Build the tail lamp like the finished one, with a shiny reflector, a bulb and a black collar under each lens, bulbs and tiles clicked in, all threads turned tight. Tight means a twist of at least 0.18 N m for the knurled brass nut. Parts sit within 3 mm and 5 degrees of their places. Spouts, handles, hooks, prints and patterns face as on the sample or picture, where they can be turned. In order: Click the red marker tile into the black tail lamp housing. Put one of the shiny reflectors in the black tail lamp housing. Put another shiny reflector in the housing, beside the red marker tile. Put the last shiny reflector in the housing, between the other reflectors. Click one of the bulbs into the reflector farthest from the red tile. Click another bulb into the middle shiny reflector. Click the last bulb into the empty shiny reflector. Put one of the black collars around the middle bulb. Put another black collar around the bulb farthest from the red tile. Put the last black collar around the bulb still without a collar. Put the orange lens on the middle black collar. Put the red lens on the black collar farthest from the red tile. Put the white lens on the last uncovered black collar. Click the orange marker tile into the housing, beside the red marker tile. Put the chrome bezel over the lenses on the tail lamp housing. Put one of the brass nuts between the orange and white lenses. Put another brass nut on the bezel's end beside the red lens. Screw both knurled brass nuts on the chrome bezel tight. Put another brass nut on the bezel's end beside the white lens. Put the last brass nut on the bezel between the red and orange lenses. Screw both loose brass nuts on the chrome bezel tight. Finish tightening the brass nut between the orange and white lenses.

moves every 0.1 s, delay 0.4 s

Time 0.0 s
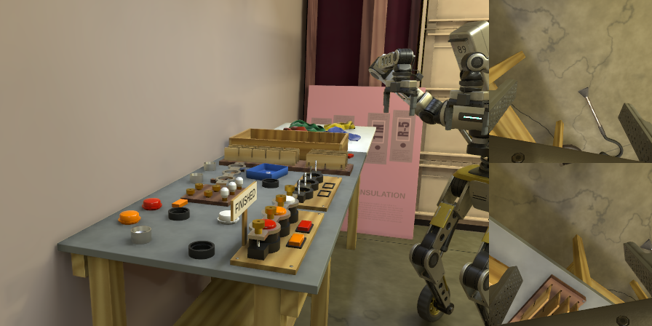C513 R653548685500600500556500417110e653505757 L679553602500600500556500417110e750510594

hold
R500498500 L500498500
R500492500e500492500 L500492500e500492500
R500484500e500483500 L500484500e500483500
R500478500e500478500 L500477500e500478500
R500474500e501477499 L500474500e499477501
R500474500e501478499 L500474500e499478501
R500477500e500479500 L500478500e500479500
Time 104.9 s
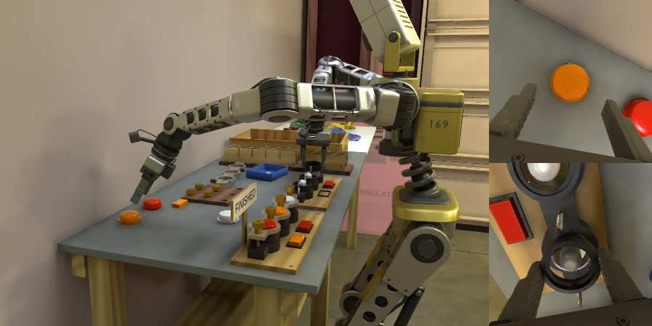C513 R561587622504599513405500532056e582505678 L431587527449586503506500600071e520520492

hold
hold
R500501500
R500503500
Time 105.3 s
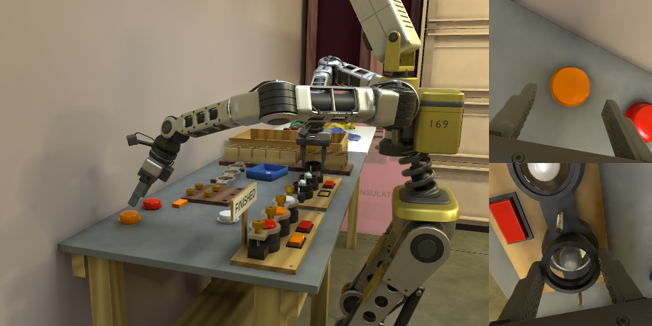C513 R561587622504599513405500532056e582505678 L430588527449586503506500600071e520521492

R500504500
R500505500
R500505500
R500504500
R500503500
R500502501
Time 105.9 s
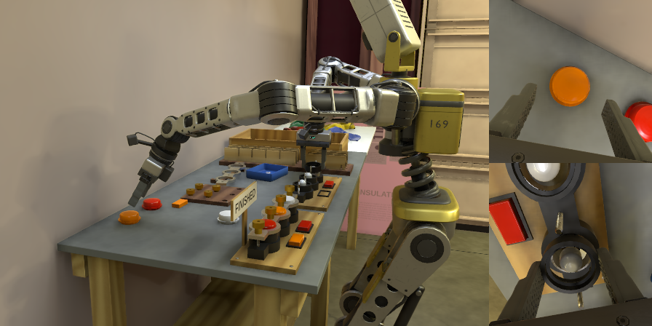C513 R561588622504599513405500532056e581506678 L431588527449586503506500600071e520521492

R500502502498500501500
R501502502497500501500
R501503502496500501500
R500503501495500502500
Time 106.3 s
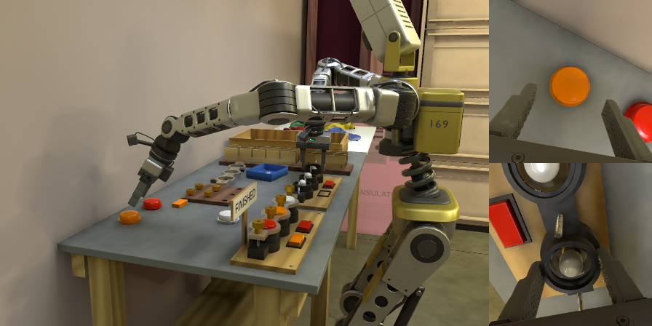C513 R561590622504599513405500532056e581507678 L431588527449586503506500600071e520521492

R500504500494500502500
R500504500494500502500
R500504499495500502500
R500504500497500501500
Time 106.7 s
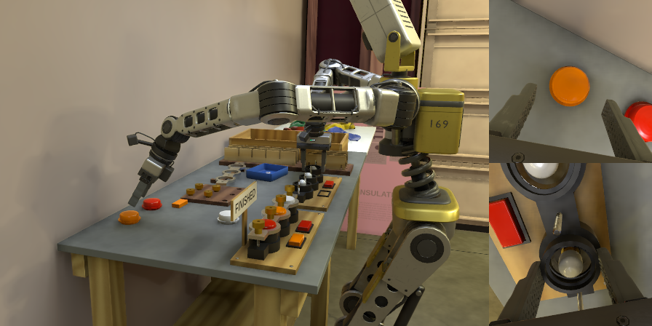C513 R561591623503600509405500532056e585509681 L431588527449586503506500600071e520521492

hold
hold
R500502500500500500523 L496507501
L492513501
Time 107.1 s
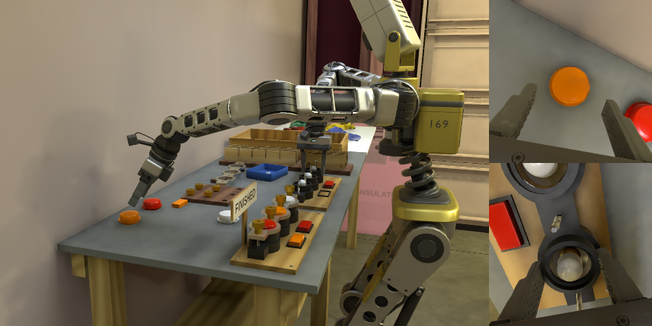C513 R561593623500600501405500532056e589511684 L431588527449586503506500600071e520521492

L490517501
L489518501
L489518501
L490516501
